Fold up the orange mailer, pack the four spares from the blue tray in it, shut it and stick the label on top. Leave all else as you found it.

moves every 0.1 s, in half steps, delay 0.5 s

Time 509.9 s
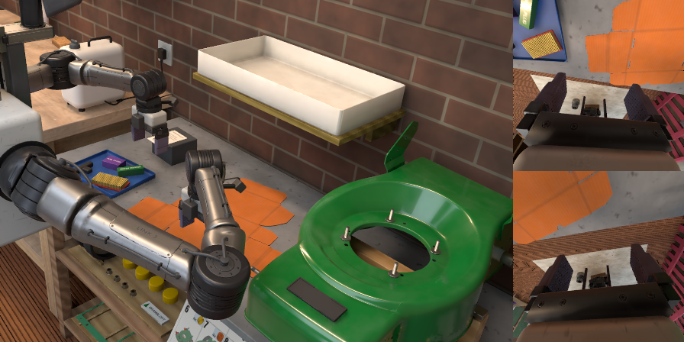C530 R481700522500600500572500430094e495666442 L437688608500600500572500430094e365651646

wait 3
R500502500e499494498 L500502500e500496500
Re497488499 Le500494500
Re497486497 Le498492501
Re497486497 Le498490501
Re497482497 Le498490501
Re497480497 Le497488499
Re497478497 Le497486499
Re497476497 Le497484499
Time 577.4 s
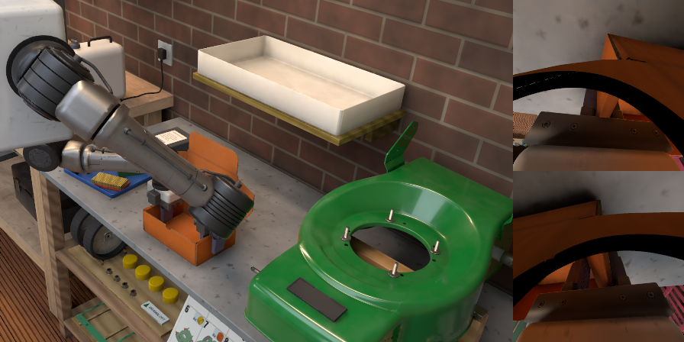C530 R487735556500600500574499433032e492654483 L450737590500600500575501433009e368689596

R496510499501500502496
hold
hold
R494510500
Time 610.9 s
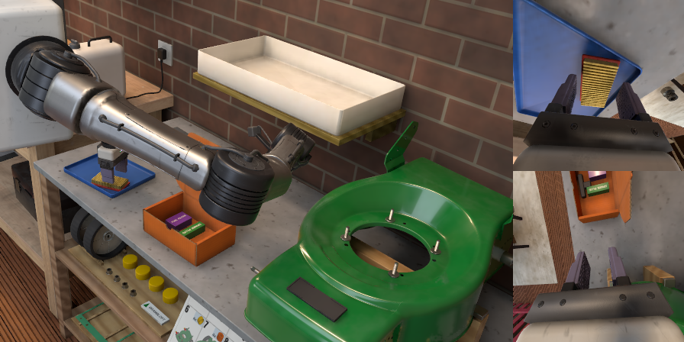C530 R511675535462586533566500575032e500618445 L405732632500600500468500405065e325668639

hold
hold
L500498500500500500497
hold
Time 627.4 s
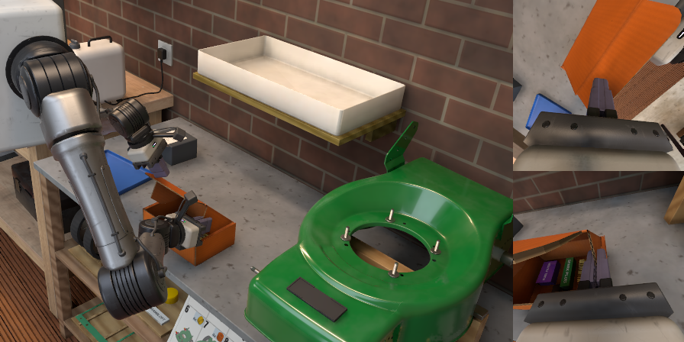C530 R484713552565524572575498434002e457671443 L451691568540591510471523407000e385677623

L573544543499536540500
L569562536498534539500
L548564524499526528500
L519554506498514513500
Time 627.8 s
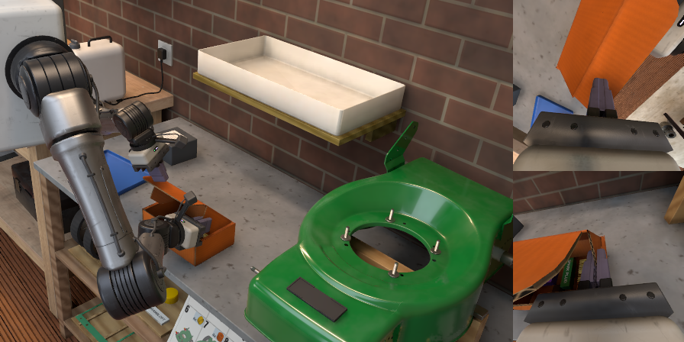C530 R484713552565524572575499434002e457671443 L452690568533594507462520410000e388675624

L499538498
L495520497
L499508498
hold
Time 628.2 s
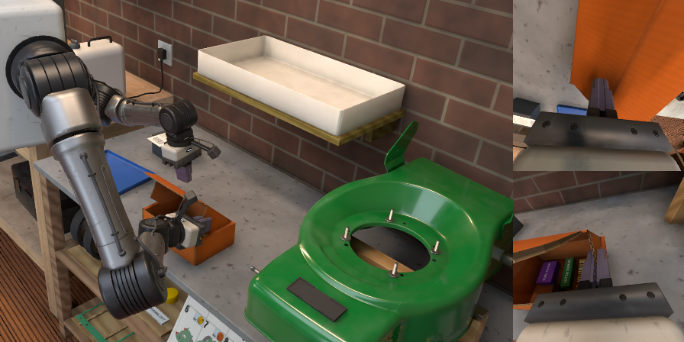C530 R484713552565524572575498434002e457671443 L468699577503600500435502424000e403666625

hold
hold
R500500500500500500514
hold
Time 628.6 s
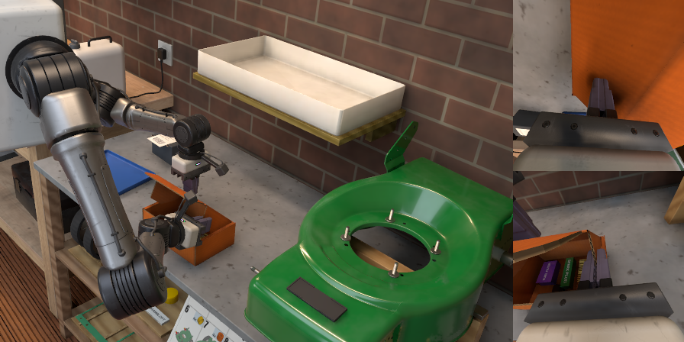C530 R484713552565524572575498434002e457671443 L469706577500600500432500426000e402667624

hold
hold
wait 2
R492498490
R477492476
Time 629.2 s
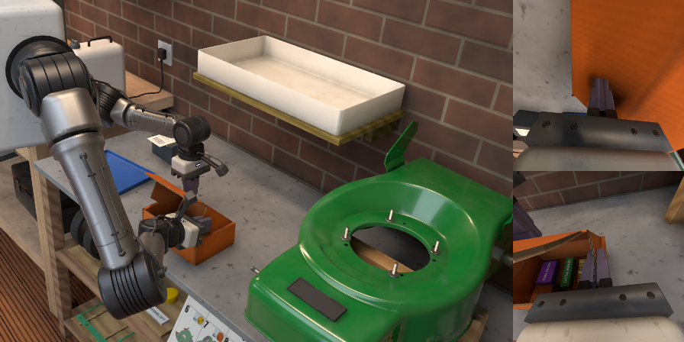C530 R484713552565524572575498434002e457671443 L469706577500600500433500426000e402667624

R467486450500500500484
R462480424e491460435
R470478407e499446427 L497506497
R482480407e503438432 L493514492
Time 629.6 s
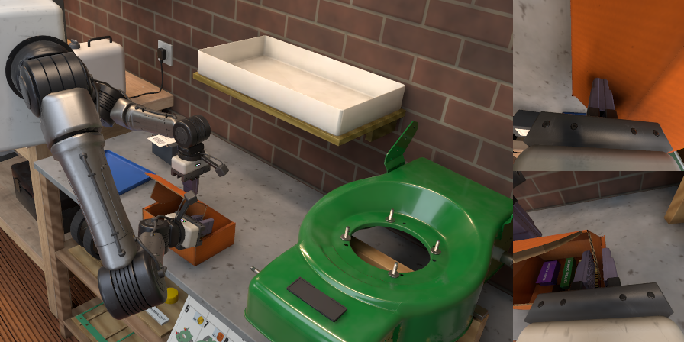C530 R484713552565524572575498434016e457671443 L469706577500600500433500426000e402667624

R489480434501500502500 L487526485
R487478479497500503500 L484538482
R481472513495500504500 L484544484
R476466525494500506500 L488546489
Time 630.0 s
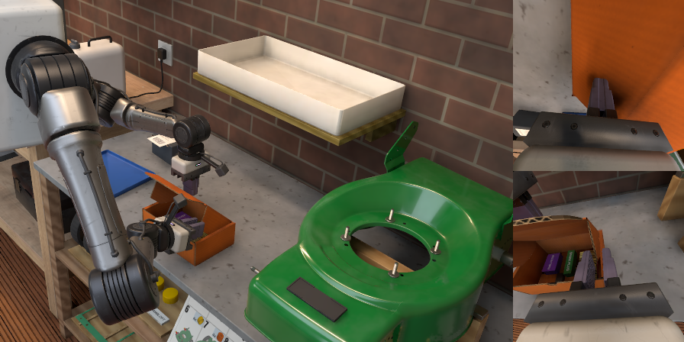C530 R477710541565524572575498434016e455666433 L469706577500600500433500426000e402667624

R474462523492502507500 L491542492
R474460523492502507500 L495532497
R473460526492500509500 L497518499
R473460526492500509500 L498508501
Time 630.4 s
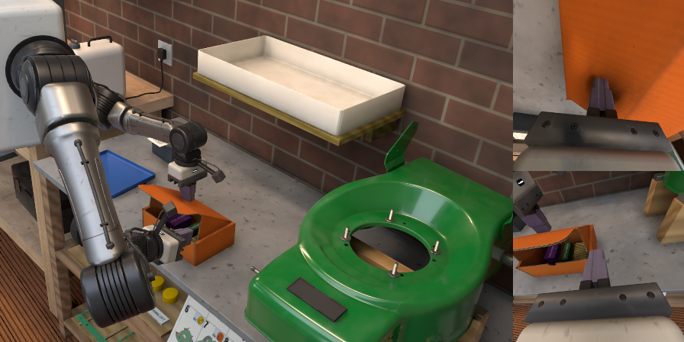C530 R474705528564526572575498434000e456656423 L467711575500600500433500426000e400669622

R473460526492500507500e507520523 L502488506
R473462526492500507500 L508458512
R472464530490500509500 L526436527
R471470535489502512500 L546430544
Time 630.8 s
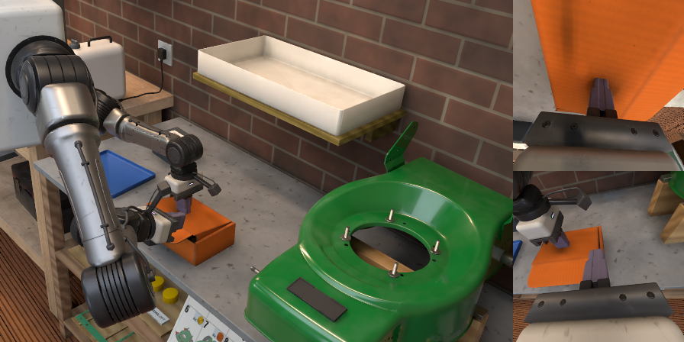C530 R467696533563534570575499433000e456658425 L465719573500600500433500426000e398672620

R471480539489500512500 L560462554
R471492541487500513500 L570516553
R474502538487500511500 L562554541
R479506532489500510500e495530554 L539566523
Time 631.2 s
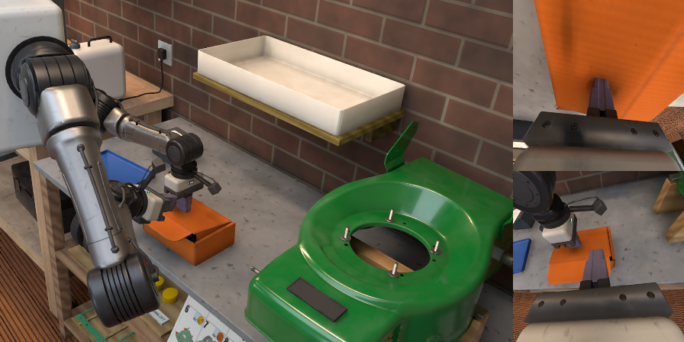C530 R462688538561542568575499433000e456662429 L465716574500600500433500426000e399671621

R485508524490500509500e499520542 L518568509
R490508516494500506500e497516528 L504564499
R495504510e497510518 L497554497
R497502505 L497542497
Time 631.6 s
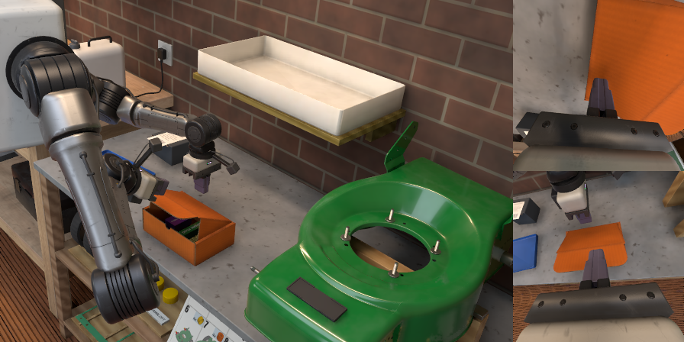C530 R456684547557553563574500433000e454672441 L478709585500600500433499426000e406664624

L499530498
L499520496
L499508496
L500502500
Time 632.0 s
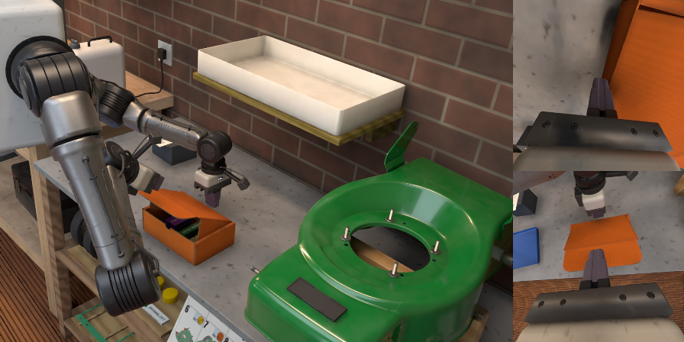C530 R452685552553561559574500433000e453677450 L483723588500600500433499426000e409665618

hold
hold
hold
R491522490
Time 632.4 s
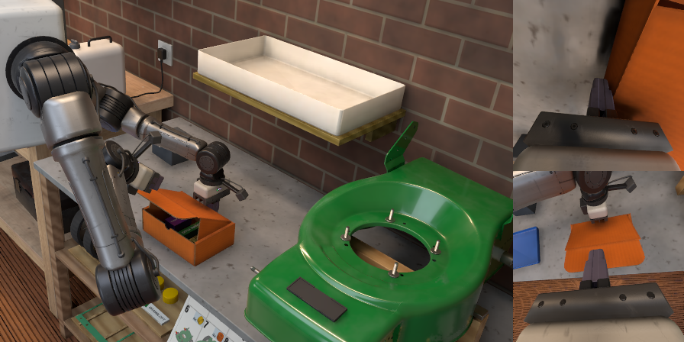C530 R452686553553561559574500433000e453678451 L483730587500600500433500426000e408666616

R484546482
R487558485
R496554495
R506538506
R510522511e508500510
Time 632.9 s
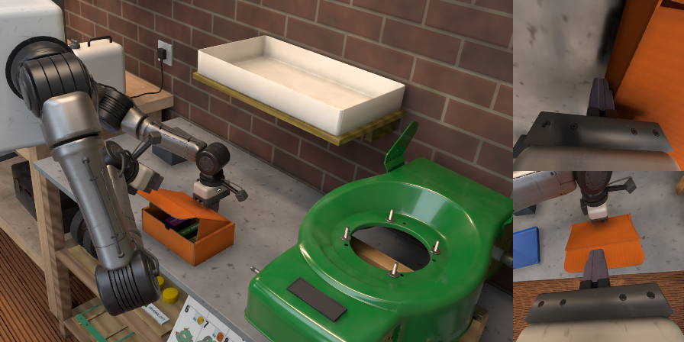C530 R452686553553561559574500433000e453677451 L483730587500600500433500426000e408667616

R507516508
R503518503498500501500
R503524501
R503528503
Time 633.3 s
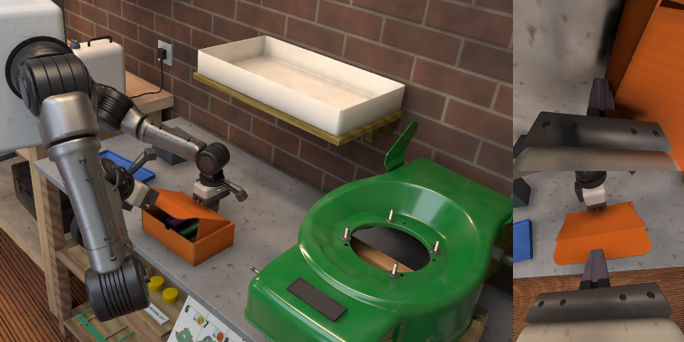C530 R449697550553561559574500433000e449677446 L483730587500600500433500426000e408666616

R509532508
R512532511
R516532516
R519532521
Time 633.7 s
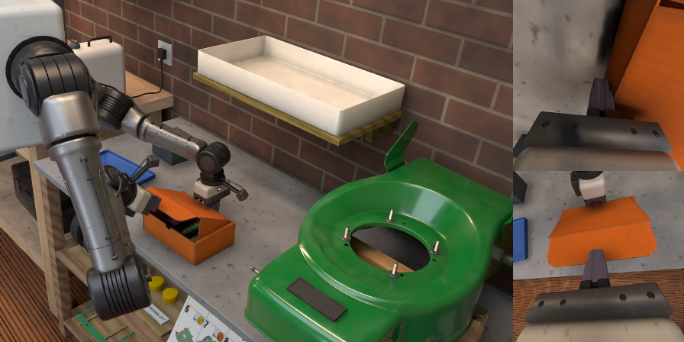C530 R450701552553562558574500433000e450677447 L483730588500600500433500426000e409666616

R523530524e511506522
R523526524e512504523
R519516521e508504518
R516508516e507504515
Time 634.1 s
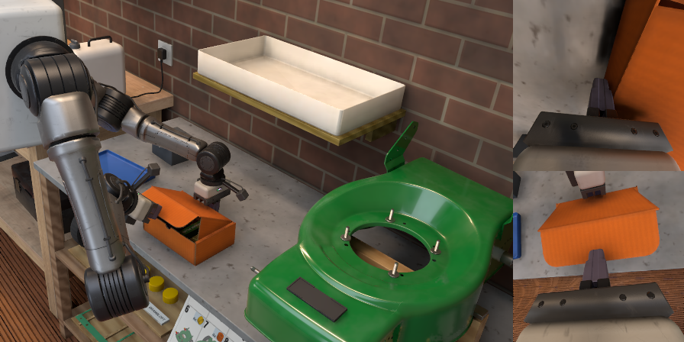C530 R451709552553562558574500433000e449678447 L483730588500600500433500426000e409666616

R514504517e507504515
R514502517e507502515
R510504511
R508504506
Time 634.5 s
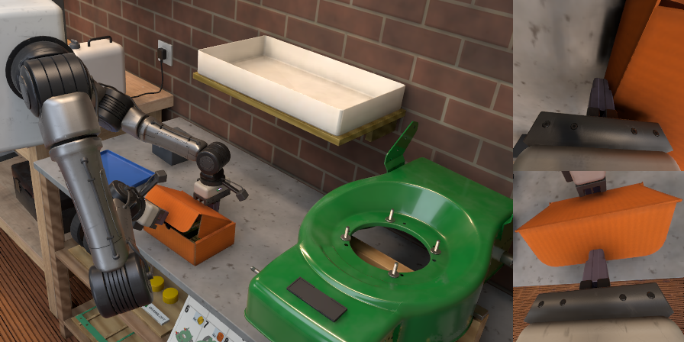C530 R455714556553562558574500433000e450678451 L483730588500600500433500426000e409666616

hold
hold
hold
L497510497
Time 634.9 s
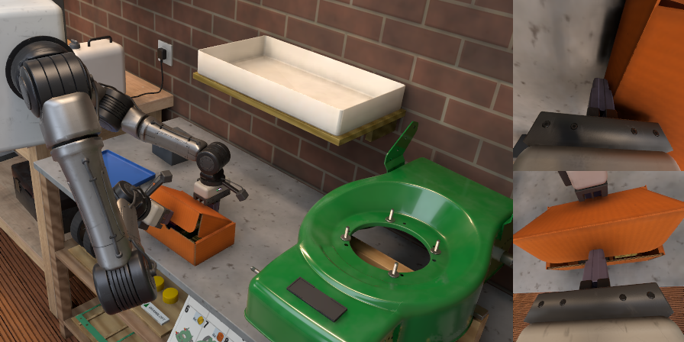C530 R457715560553562558574500433000e451679453 L483730588500600500433500426000e409666616

R501502502 L497518497
R497510499 L496520495
R494518494 L496518495
R494522494 L494516496
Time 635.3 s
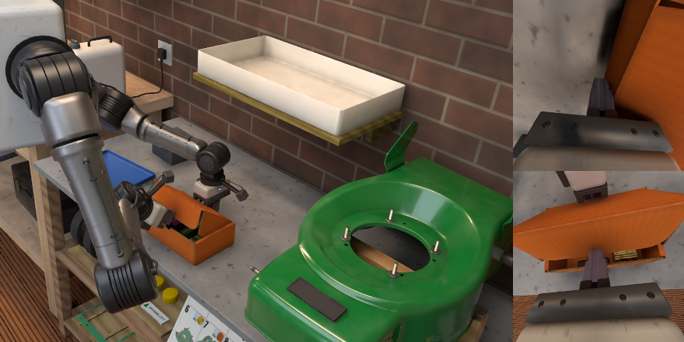C530 R458716560553562558574500433000e452679454 L483730588500600500433500426000e409666616

R496520495 L494516496
R497512497
R497508499 L494512496
hold
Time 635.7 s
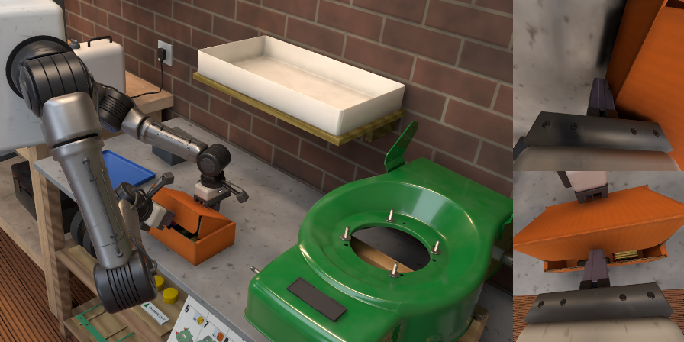C530 R458717560553562558574500433000e451679454 L484732588500600499433499426000e409666615

R500500500
L495510497
hold
R497496499 L495512497
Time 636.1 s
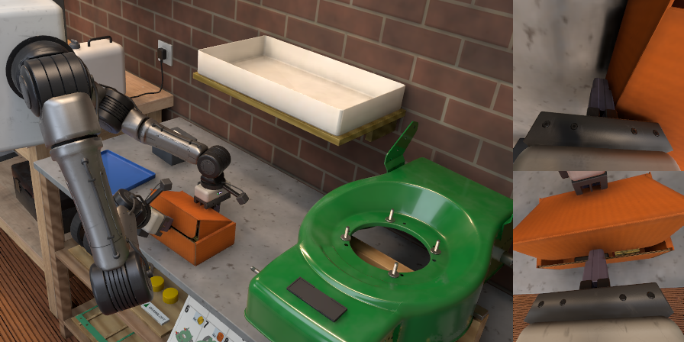C530 R457721559553562558574500433000e449680453 L484733588500600499433499426000e409667614

R487478487 L495516497
R481458479 L494522496
R493440492e514492491 L494522496
R513430513e527496512 L495522497
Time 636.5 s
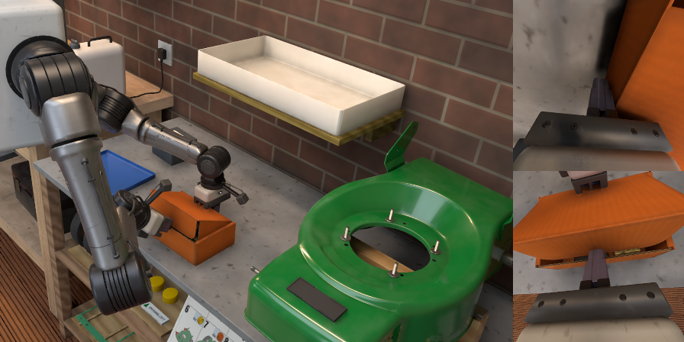C530 R457721559553562558574500433000e449680453 L484733588500600499433499426000e409667614

R533450537e530502534 L498516501502500499500
R544484551e528506546 L496512501
R537520543e516506537 L496510501
R523542524e502506520 L499506503
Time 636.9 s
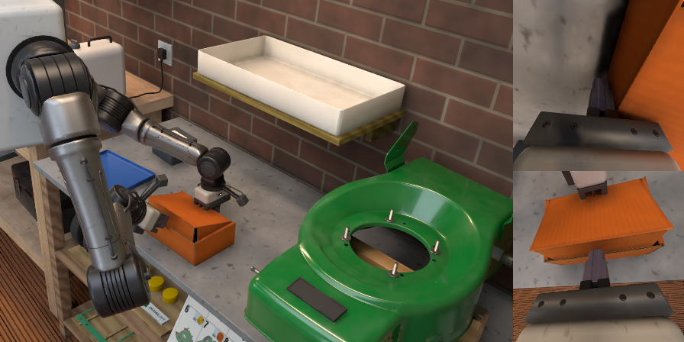C530 R454715556553562558574500433000e449679450 L484735587500600499433499426000e409667613

R507548508e492506509 L502482506
R500540500e492504501 L504450511504500499530
R498530501 L501412521506500494500
R499526498 L487398532511502488500
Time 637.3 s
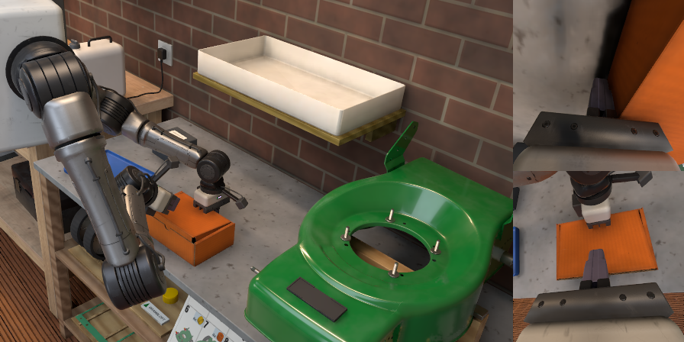C530 R462708564553562558574500433000e455679457 L483736587499600499433499426000e409667613

R494528494 L456428559522502478500
R491524490 L433464583534502468500e415498595
R489514491 L420486596539502464500
R491500492495500504530 L422490597540502462500
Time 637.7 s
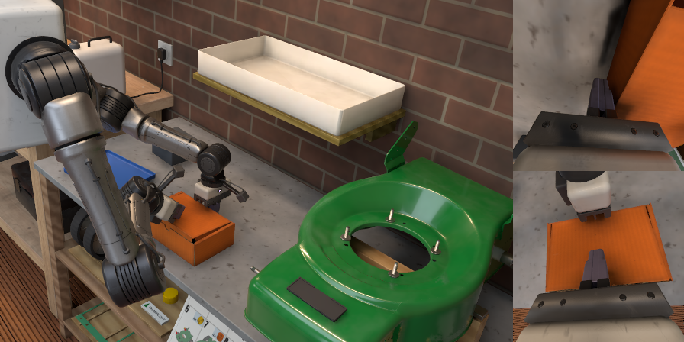C530 R464715567553561559574500433000e454680459 L484729589500600501433501426000e409666615

R498470494493500504500 L425490594539502460500
R506442498492502507500e528488510 L428486595540502462500
R515446501480502517500 L427486600542502461500
R522468503468500530500 L425488598540504462500
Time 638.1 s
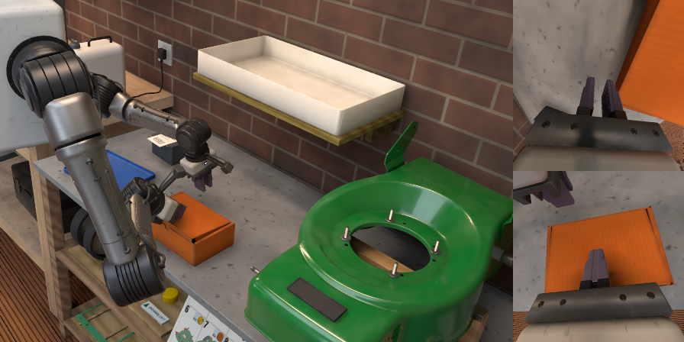C530 R465716567554560560574500433000e454680459 L474715603520596520434528430020e397665633

R520484504461500536500 L418496596538504462500e392474535
R520490502461500536500 L413506596538502462500e399472527
R521490501461500534500 L412516592535502465500e408476515
R521490499461500534500 L410522586532502470500e420478507
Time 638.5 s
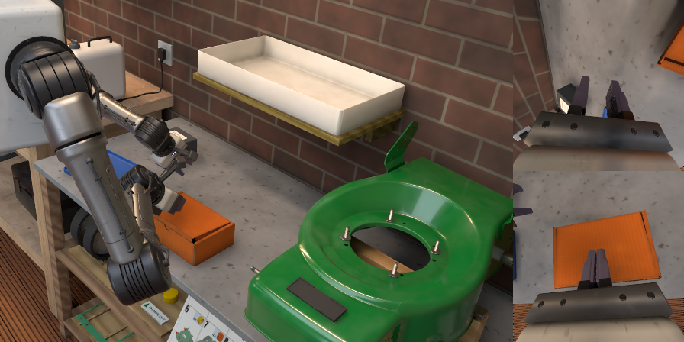C530 R465708566551566555574500433006e457679460 L458712625547576546448566445030e374663648

R519488500463500533500 L408526585531502471500e433484501
R517488501464500533500 L417526582527502472500e451490497
R513490500473500526500 L452526566519502481500e482500495
R511492501482500516500e524482528 L492524547510500491500
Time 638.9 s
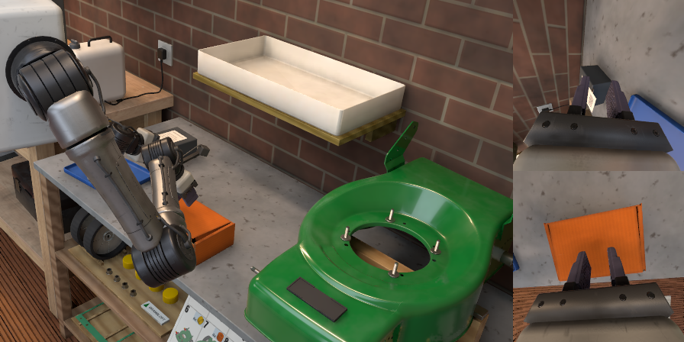C530 R470704567527592530574500433030e469675473 L437712648567540563472592472030e345656657

R508498499489500510500e526480515 L508516525
R506500498e518484505 L508506510501498497500
L499502504
hold
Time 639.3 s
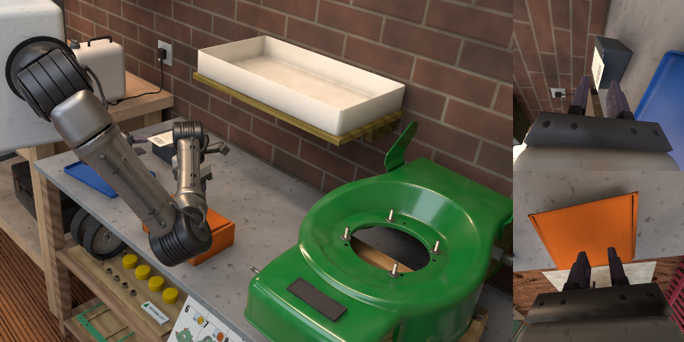C530 R473701567506600507574500433030e473673483 L421717664572515567489599490030e335653657

hold
hold
R484516497
R465534495
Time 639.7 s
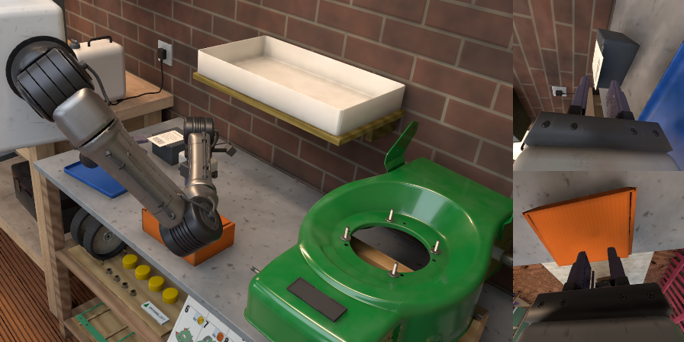C530 R475701567500600500574500433030e478669487 L422720670573510568492599493030e336655656

R446552490
R439562488
R457558491
R480544496
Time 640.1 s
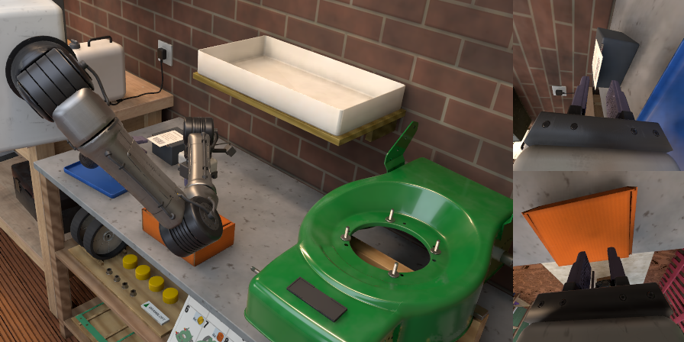C530 R474701567500600500574500433030e478669486 L422720669572511568492599493030e336655656

R496526499
R498512501
hold
L500500500
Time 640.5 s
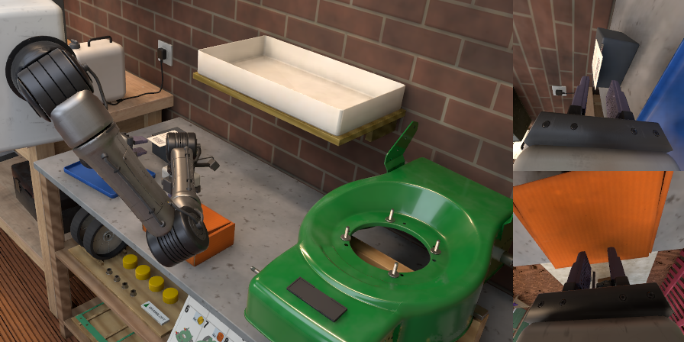C530 R463713564500600500574500433030e472674484 L422720669572511568492599493030e336655656

hold
hold
R500502500
R500506500
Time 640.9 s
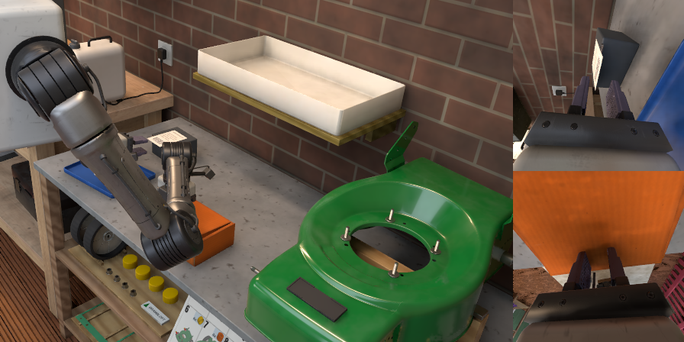C530 R461718564500600500574500433030e469676483 L422720669572511568492599493030e336655656

R500510500
R500512500
R500516500
R500522500
R500500500
hold
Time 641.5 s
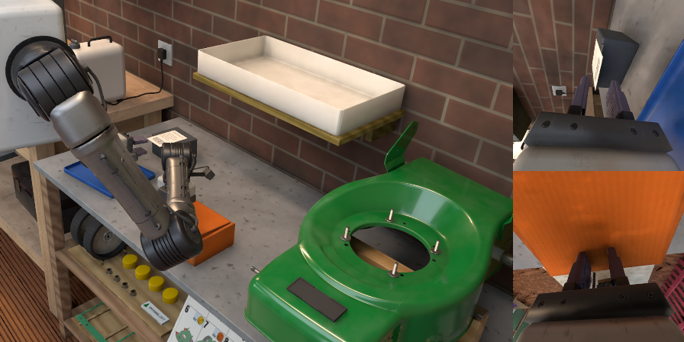C530 R461718564500600500574500433030e469676483 L422720669572511568492599493030e336655656

hold
hold
hold
hold
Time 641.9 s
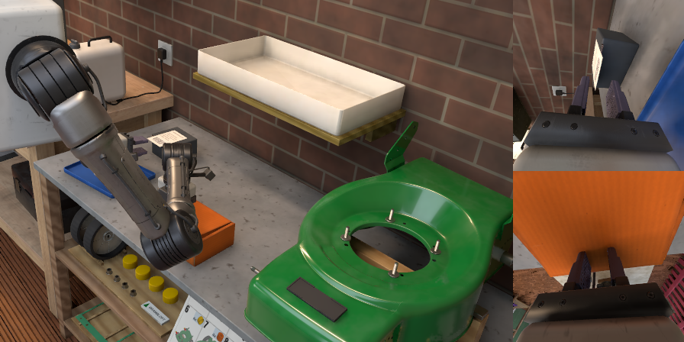C530 R462719564500600500574500433030e469676483 L422720669572511568492599493030e336655656

R499506498
R501512497500502500500
R501516497
R501520497
R499522498
R499524498
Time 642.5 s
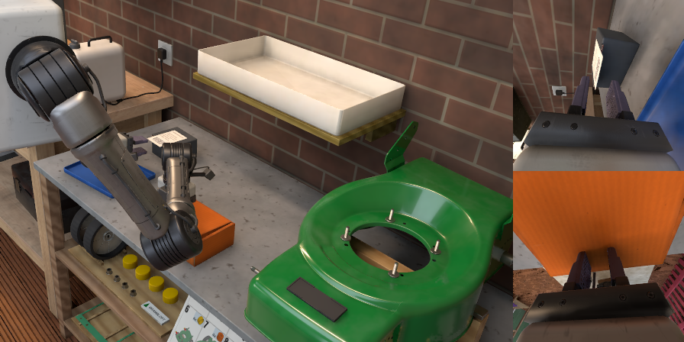C530 R461719565500600500574500433030e469676483 L422720669572511568492599493030e336655656

hold
R499524496
hold
hold
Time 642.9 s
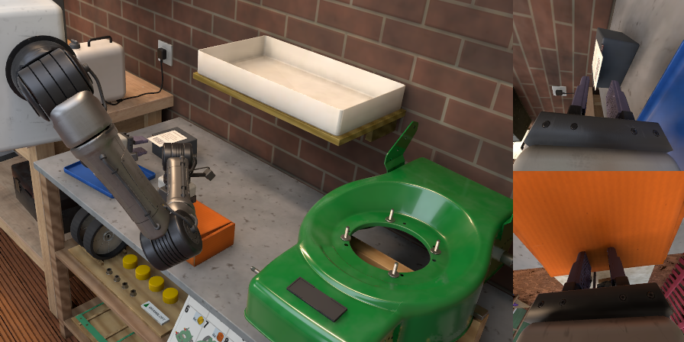C530 R461719565499600500574500432030e469676483 L422720669572511568492599493030e336655656

R499516496 L487480485498498501470
R499504496 L480462471492494501500
R499488496 L488466458477484499500
R499472496503500497470 L507476445460474499500
R496468495508500491500 L520482439451468499500
R487476494515500487500 L523484442451466499500
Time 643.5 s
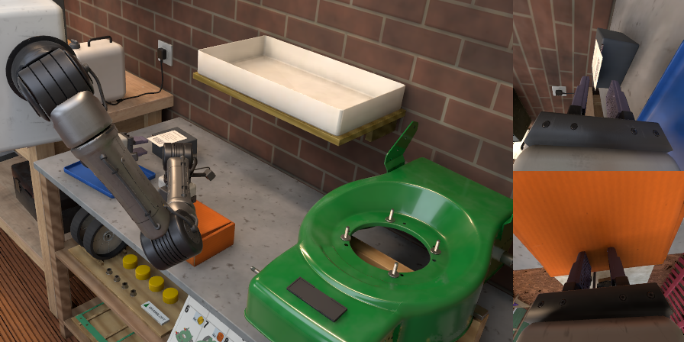C530 R462719565499600499574500432030e468676484 L422720669572511568492599493030e336655656

R478492490520500483500 L521488441451464499500e534524487
R477502487519500481500 L520488439450464502500
R479502488519500481500 L524486439449466500500
R480502490522500482500 L522488438449466500500
